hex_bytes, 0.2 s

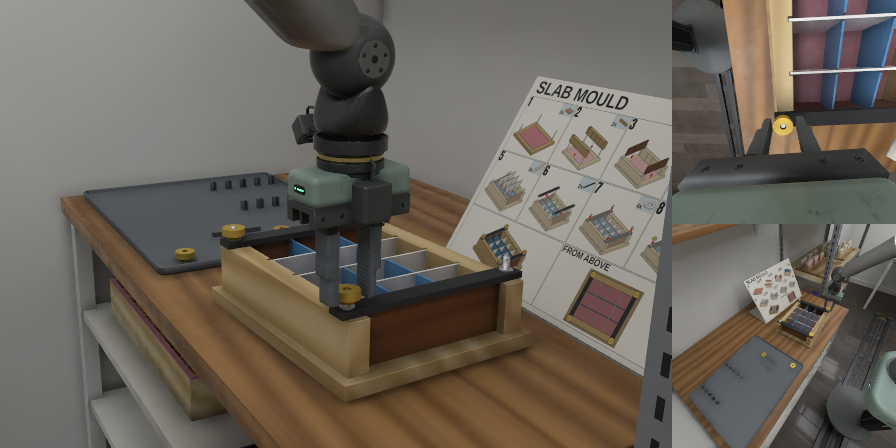R 16 292 761, 0 100 0, 82 0 57, 34. Base. Camera 400, 0 29 96, 100 -2 0

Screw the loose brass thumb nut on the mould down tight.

7F97FE7FF8007FE7EEFFE800800800
